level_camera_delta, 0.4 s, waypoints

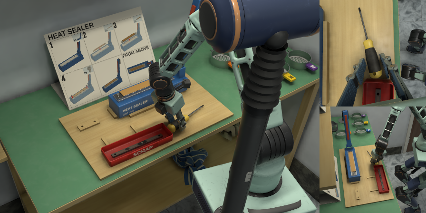R 80 1017 1057, 24 94 24, 73 -1 -68, 42. Camera 1806, 1 66 75, 100 -2 0

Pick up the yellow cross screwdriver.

R501500501501500500460
